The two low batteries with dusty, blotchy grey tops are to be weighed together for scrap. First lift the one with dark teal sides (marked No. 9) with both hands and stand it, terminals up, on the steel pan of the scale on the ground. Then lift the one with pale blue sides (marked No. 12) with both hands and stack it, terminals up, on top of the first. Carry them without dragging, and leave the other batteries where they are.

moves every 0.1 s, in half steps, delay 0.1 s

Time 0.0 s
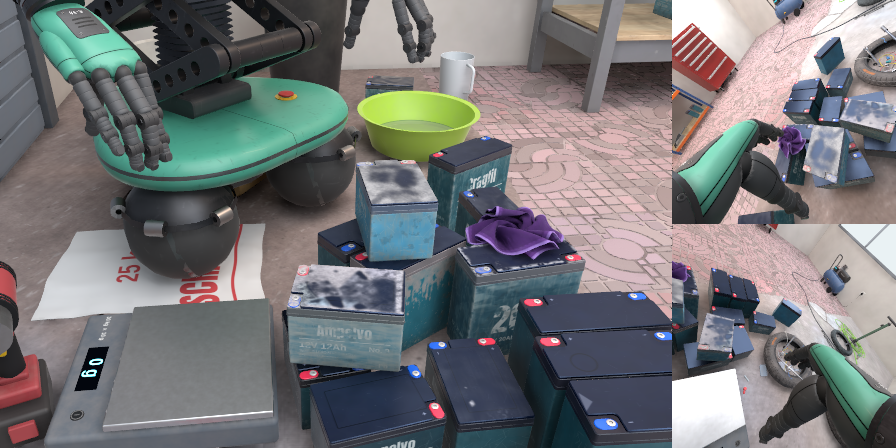C530 R445562401499600500578501438096t515488623i521606624m504606625r487607622l472604602e370459447 L520555475501600500422501562096t515512623i521394624m504394625r487393622l472396602e504514576

hold
R499508502e499510504 L499508502
R496524502502500501500e500534514 L498526503502500501500e500526500
R496538502e498554523 L498540503e500544500
R500536500e497556525 L500536500e501550498
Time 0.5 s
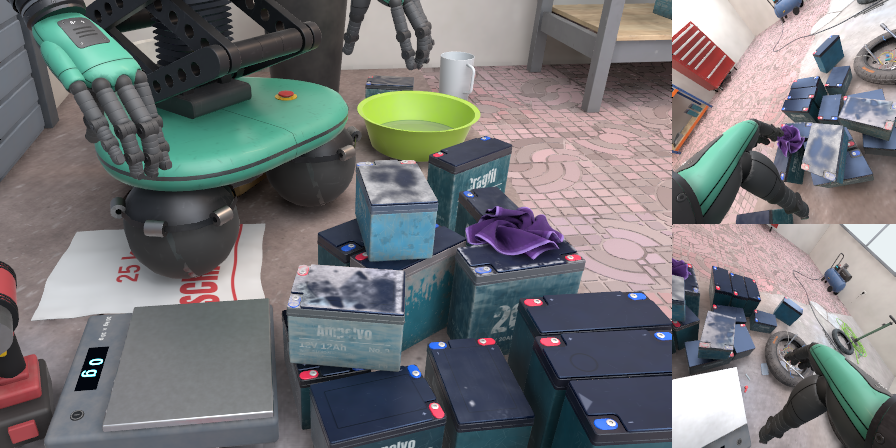C530 R445565401498600501578502438096t515488623i521606624m504606625r487607622l472604602e370462448 L519559475500600500422500562096t515512623i521394624m504394625r487393622l472396602e504516577

R504518498498500499500e498544523 L502516497498500499500e502538497
R505500496e496524519 L502500497
L502492497
hold
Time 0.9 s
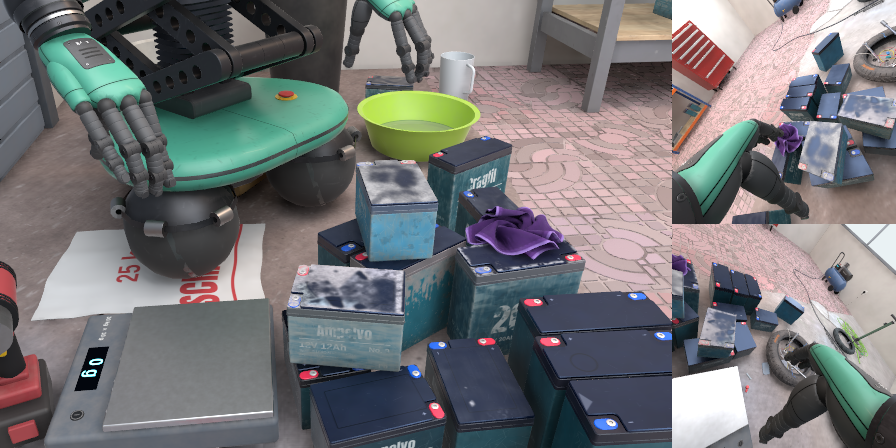C530 R446568401499600500578501438096t515488623i521606624m504606625r487607622l472604602e370471453 L520562475500600500422500562096t515512623i521394624m504394625r487393622l472396602e504524576

R497502500500500500500
hold
Lt502499500i500499499
Lt527482502i501494497m500494499r500498500
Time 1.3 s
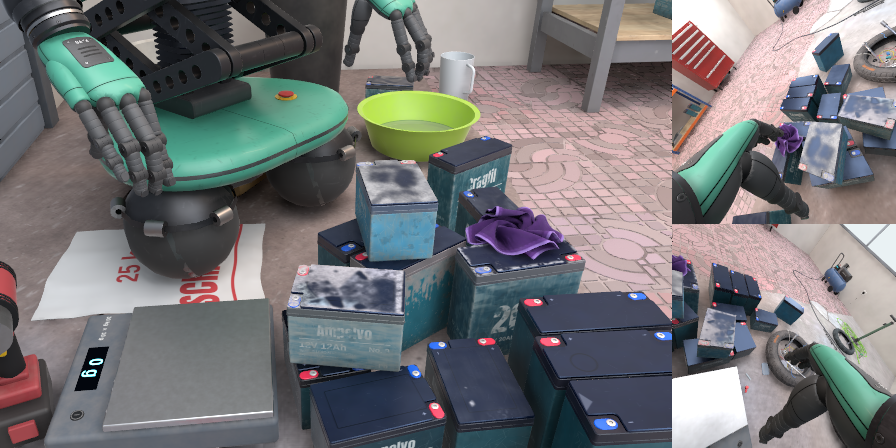C530 R445569401499600500578501438096t515488623i521606624m504606625r487607622l472604602e370471453 L520562475500600500422500562096t515512623i521394624m504394625r487393622l472396602e504523576

Lt554452492i503477488m500480496r499489496l498497498
Lt557424473i504470481m500466488r497476488l495493495
Lt526411455i504473480m500466484r496471483l491486489
Lt489427458m501478486r497480486l490484485
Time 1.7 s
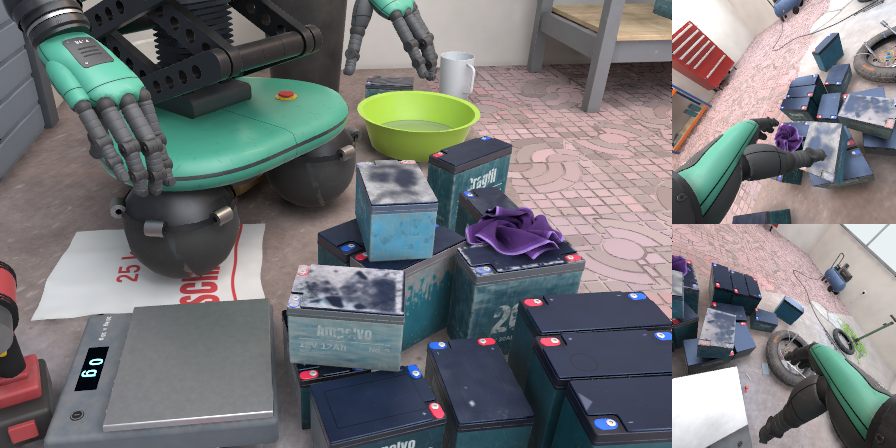C530 R445569401499600500578501438096t515488623i521606624m504606625r487607622l472604602e370471453 L520562475500600500422500562072t577455609i524369610m504367618r486376614l469393601e504523576

Lm501490491r498490492l493488488
Li501497496m500493492r499492492l497495494
Lt492495498i501497496l498497496
L500500500t496498499m500496496r499496495l499496495
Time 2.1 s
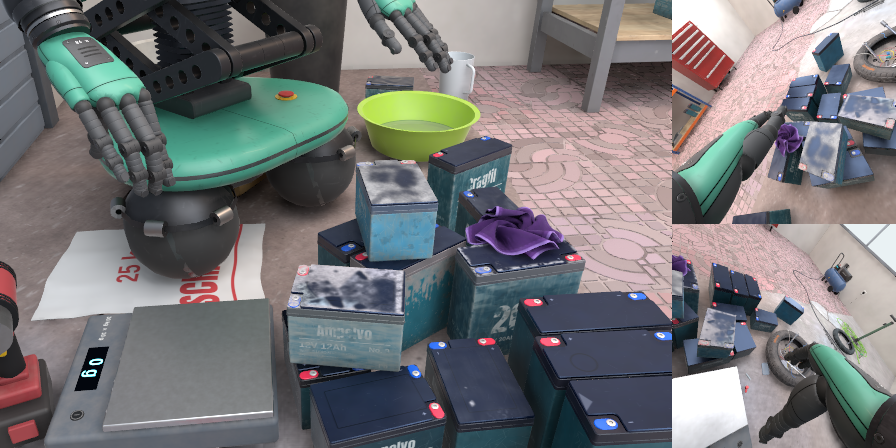C530 R445569401499600500578501438096t515488623i521606624m504606625r487607622l472604602e370471453 L520562475500600500422500562029t559398575i526359600m504349604r483358601l461381590e504523576

L499502494499504494500
L498508482498510486500
L497514466497518476500
L494516449495528465500
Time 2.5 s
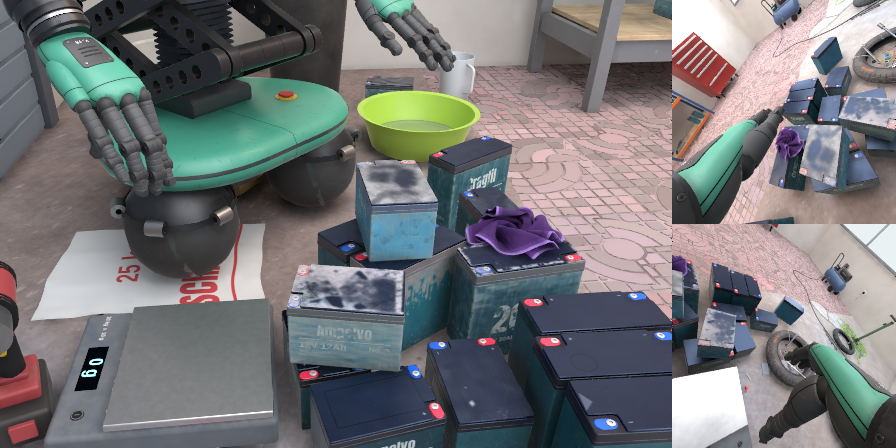C530 R445569401499600500578501438096t515488623i521606624m504606625r487607622l472604602e370471453 L520563472507600499425506566030t555396575i527357597m504346602r482356597l461379588e505524575

L490520437494540452500
L483524430498554440500
L477526425504570425500
L470528425512586406500e531494456
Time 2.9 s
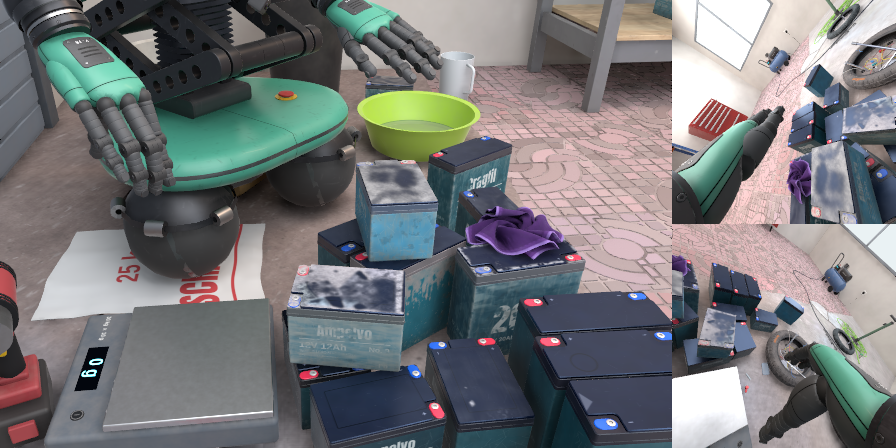C530 R445569401499600500578501438096t515488623i521606624m504606625r487607622l472604602e370471453 L519567458542590490457529585030t555397574i527357597m505346602r482355597l461379588e509524569

L465532429523598387500e524492456
R499500502 L454538436533604369500e521492456
L448546449536606359500e523492457
L445556464535604356500e522492462
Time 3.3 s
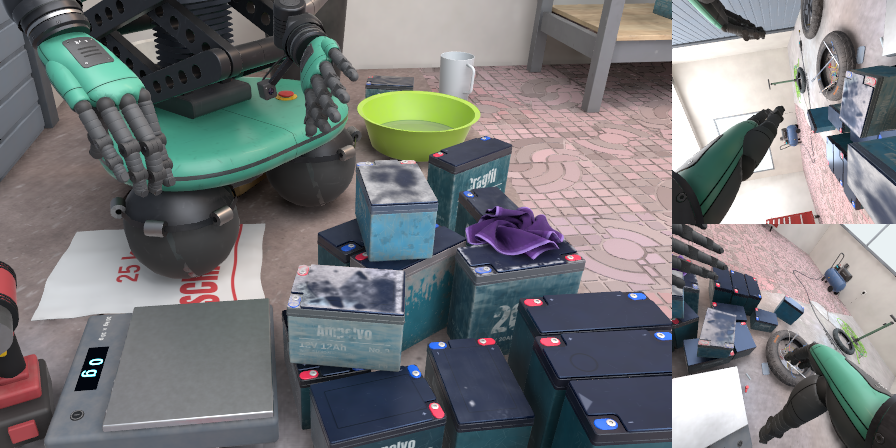C530 R445569401499600500578501438096t515488623i521606624m504606625r487607622l472604602e370471453 L512572443581539457543509590030t555397574i527357597m505346602r482355597l461379588e515522559

L447564478533600359500e521490463
L453572494530592367500e519488467
L467576506525582381500e516488470
L480574515522572398500e513490475
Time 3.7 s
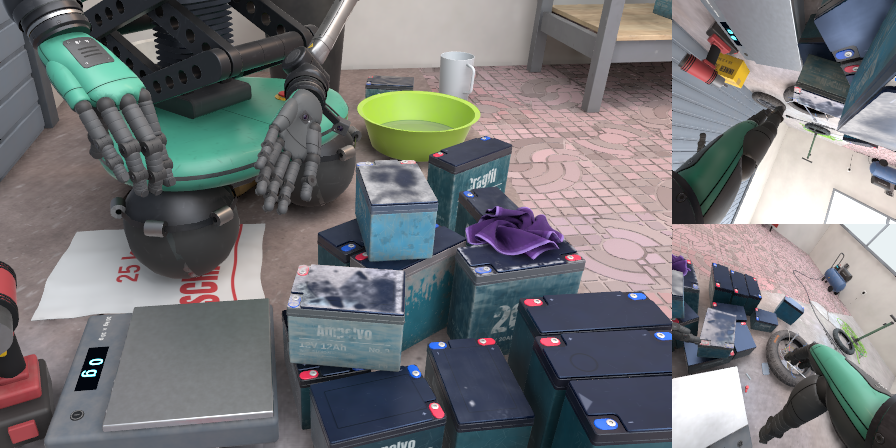C530 R445569401499600500578501438096t515488623i521606624m504606625r487607622l472604602e370471453 L500584437544485411561432542030t555397574i527357597m505346602r482355597l461379588e518520551

L492566519517558419500e511492481
L499548516513542443500
L500530510510526465500
L502512504l500501500
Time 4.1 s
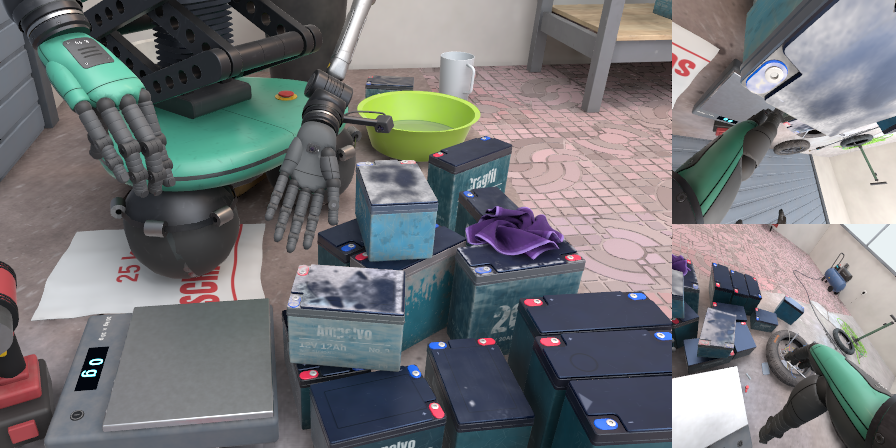C530 R445569401499600500578501438096t515488623i521606624m504606625r487607622l472604602e370471453 L497596440499484401527405515030t555397574i527357597m505346602r482355597l461379588e520519546

hold
hold
L500498500500500500500l499496495
Rt500505501i501507497m500509499r499507498l498504498
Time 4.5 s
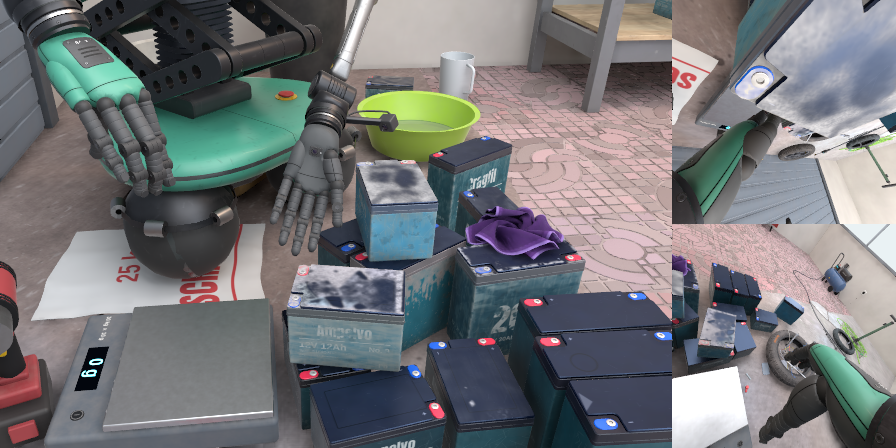C530 R445569401499600500578501438096t515488623i521606624m504606625r487607622l472604602e370471453 L497597440496486401524404513030t555397574i527357597m505346602r482355597l461382591e521519546

Rt500508501i502507497m500515496r498515494l497504497 Ll499496495
Rm500514496r498515494l496504497
Ri501506497m500511496r499514493l497504497
Rt500501500i501506497m500507498
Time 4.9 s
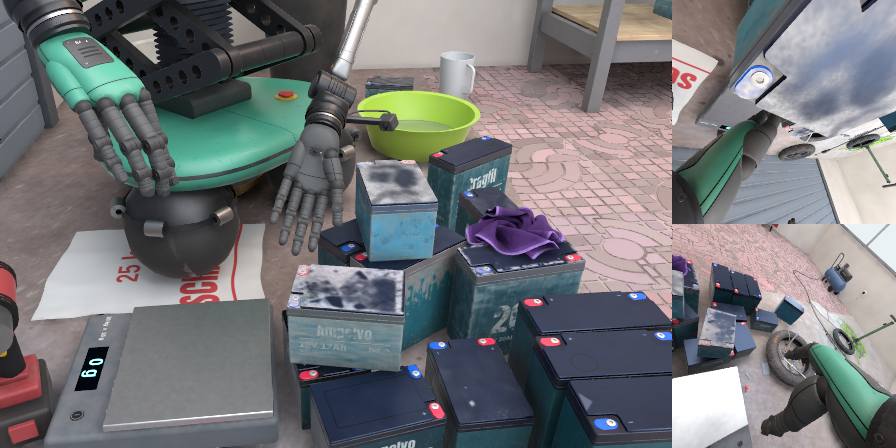C530 R445569401499600500578501438096t515496624i523609623m504621622r486621616l469606601e370471453 L497597440496486401524404513030t555397574i527357597m505346602r482355597l461380588e521519546

Ri501506497m500506499
Ri501506497m500504499l499504497
Ri500506497l499504497
Ri500506497l499504497
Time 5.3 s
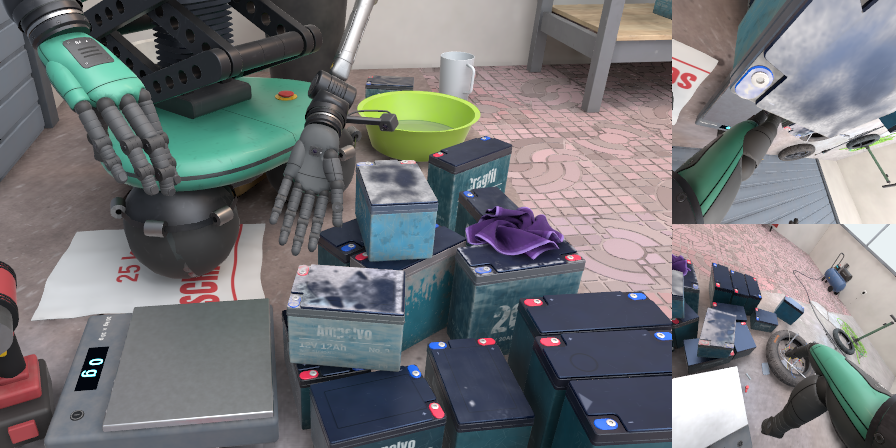C530 R445569401499600500578501438096t515496624i523613621m504628620r486627613l468607600e370471453 L497597440496486401524404513030t555397574i527357597m505346602r482355597l461380588e521519546

Ri500506497l499504497
Ri500506496l499504497
Rt500499500i501506496l499504497
Rt500498500i501506496l499504497
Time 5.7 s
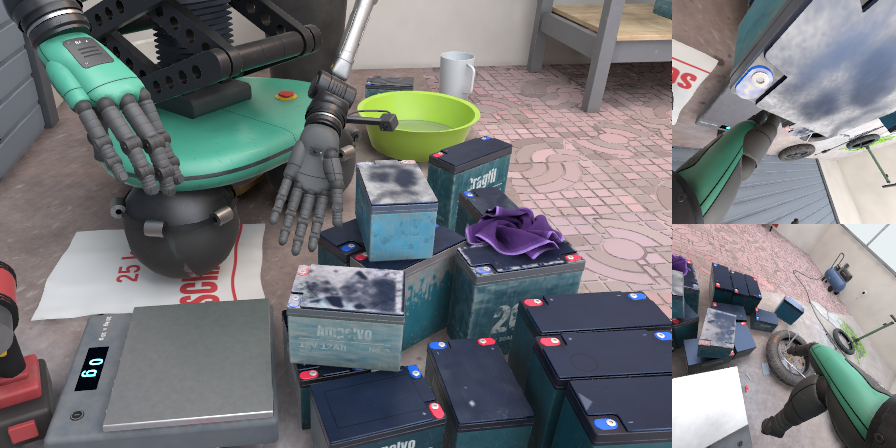C530 R445569401499600500578501438096t515496624i523618619m504629620r486627613l468610599e370471453 L497597440496486401524404513030t555397574i527357597m505346602r482355597l461380588e521519546

R504502501500502500500l499504497
R526516501501514498500i500506496l499504496
R557534503501530496500t499499500i500506496l499504496
R577544505502538494500l499504496
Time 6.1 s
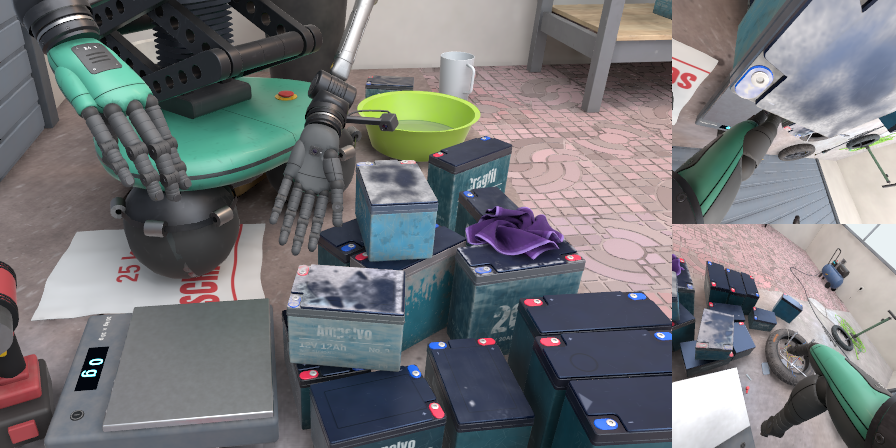C530 R449571401500600501574501433096t515494624i524620617m504629620r486627613l467614596e370475455 L497597440496486401524404513030t555397574i527357597m505346602r482355597l461380588e521519546

R583546507502540494500i501506496
R581546506501538496500t500501500i501506496
R581546506501538496500l498504496
R580548507501540496500i500506496
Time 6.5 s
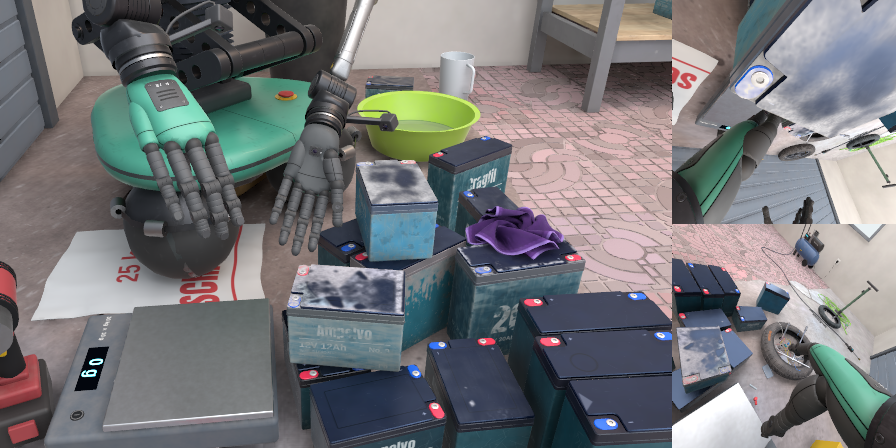C530 R466581402504600502552500415096t514493624i524625614m504629620r486627613l466615594e384503469 L497597440496486401524404513030t555397574i527357597m505346602r482355597l461379588e521519546

R580550512502540494500i500505496
R584556520501536496500i500505496l499503497e612556547
R585562528501534496500e598538520
R587566532501532496500e586526497
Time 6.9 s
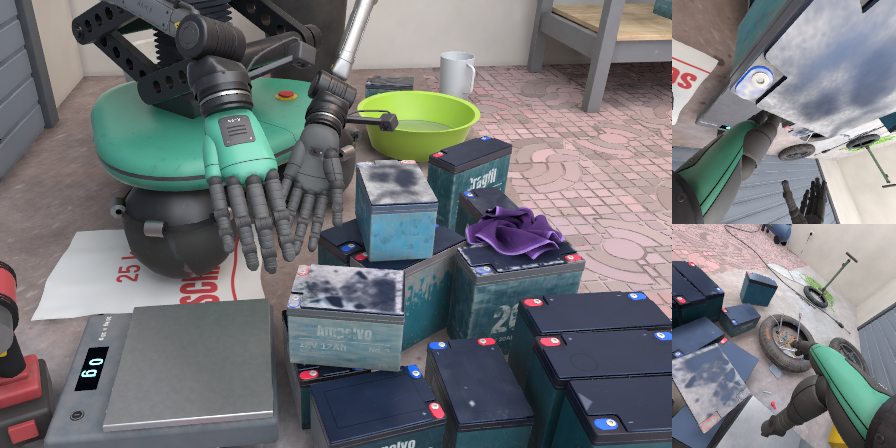C530 R483592405508600502527499404096t515494624i524632609m504629620r486627613l465618592e408519480 L497597441496486401524404513030t555397574i527357597m505346602r482355597l461379588e521519546

R585566533501532496500l500501499e581520481
R585566533501532496500e586514472
R585564533501532496500e590508466
R575556528500530497500l500499500e590502463
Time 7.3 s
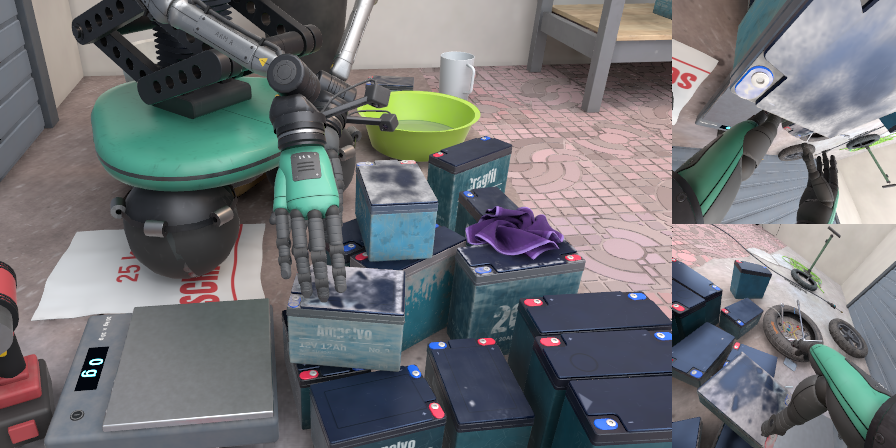C530 R501607412511599500504500400096t515494624i524632609m504629620r486627613l465619591e426523477 L497597440496486401524404513030t555397574i527357597m505346602r482355597l461379588e521519546

R562548524501526498500e581496464
R537528514501516498500e552494478
R513510506l499503497
hold
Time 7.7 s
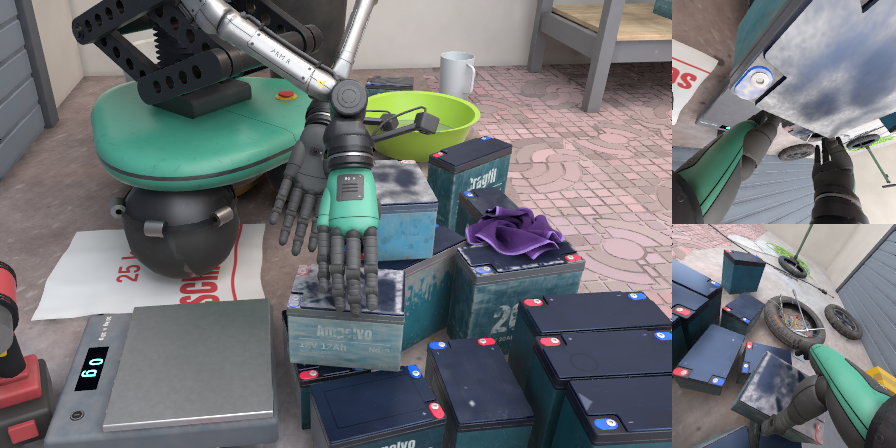C530 R513615416512599498489500401096t515494624i524632609m504629620r486627613l466616594e442523471 L497597440496486401524404513030t555397574i527357597m505346602r482355597l461379588e521519546

Rl499503497
R498500499l500501499
R497508500 L501502491500498497500
R496516502e502498490 L504504483498496496500
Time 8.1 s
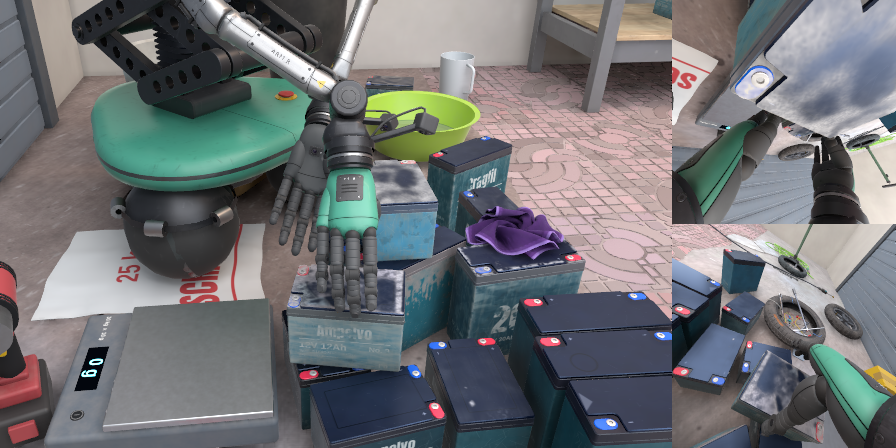C530 R512615416512599498489500401096t514494624i524632609m504629620r486627613l465619591e442523471 L497597440496486401523404513030t555397574i527357597m505346602r482355597l461379588e521519546

R497518505e505496486 L505504479499494494500
R496518502e505496486 L507502480499494494500
R498516503 L504500481497494493500l500501500
R496516502 L505502482497494493500
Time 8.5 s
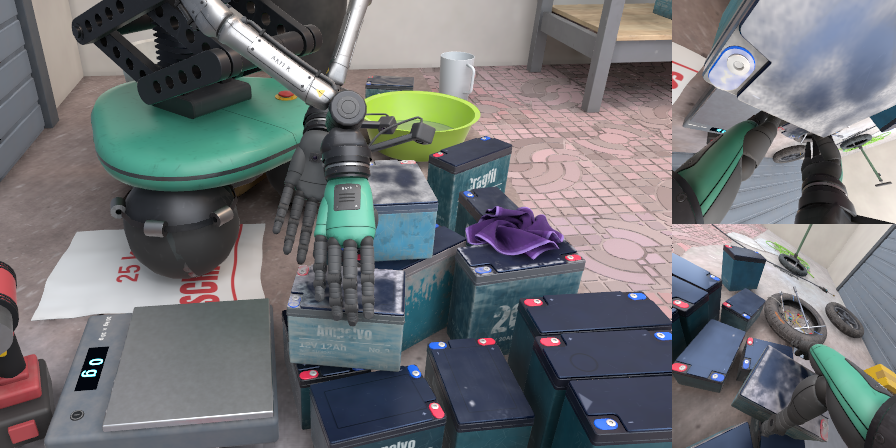C530 R512618417513599498489500401096t515494624i524632609m504629620r486627613l465619591e443522468 L498598437499485401520403515030t555397574i527357597m505346602r482355597l461379588e517518542

R499512502 L505500482499492494500
R499512502 L504498483499492494500l499496495
R499510502 L503498485500494493500
R499510502 L504498483499494492500
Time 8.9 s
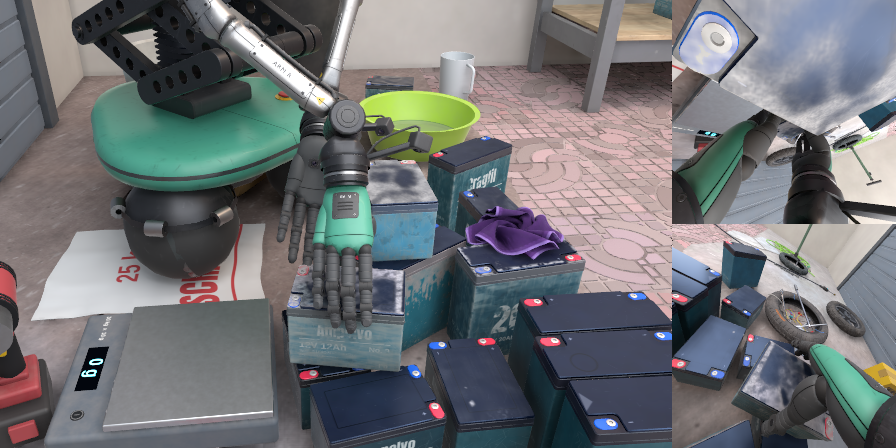C530 R511622417513599498489500401096t515494624i524632609m504629620r486627613l465619591e445522468 L499598433503483401515403517030t555397574i527357597m505346602r482355597l461381590e511517537

hold
R499502502 L501498496
hold
hold
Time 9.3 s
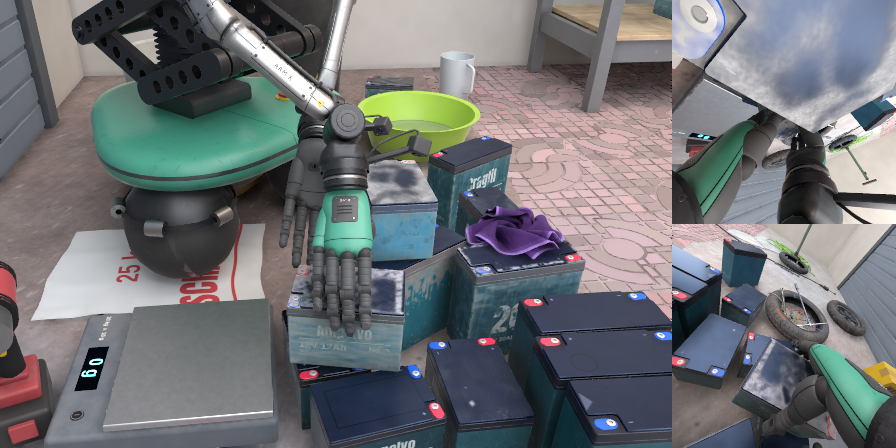C530 R511623417513599499489500401096t515494624i524632609m504629620r486627613l465619591e446522468 L500598431505483402511402518030t555397574i527357597m505346602r482355597l461379588e508516534

Rm500493503r500495503
Rt499505500m500485506r502486507
Rt498517503m500484506r501485507
Rt498531504m499484505r499485506
Rt501526503m498484503r496484505
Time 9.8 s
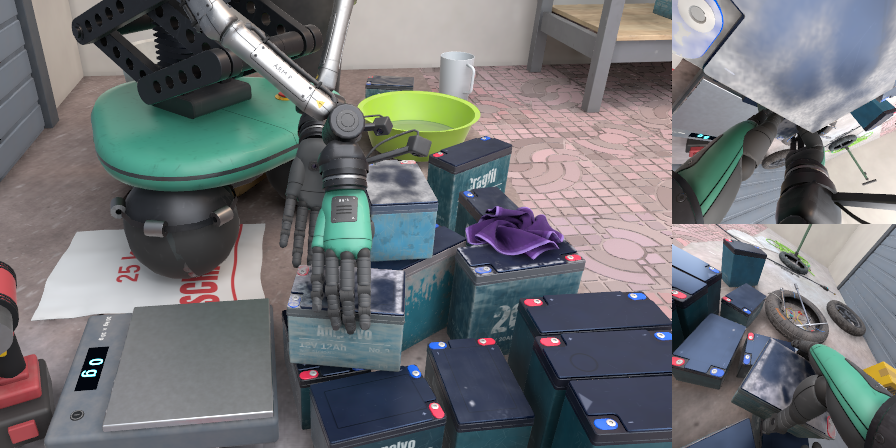C530 R511623417512599498489500401096t513499625i524632609m504617625r487618618l465619591e446522467 L500598431505483402511402518030t555397574i527357597m505346602r482355597l461379588e508516534

Rt505530501m496484503r493484505
Rt504530500m496484503r493484505
Rt504529500r494484505
Rm500483503r494483505
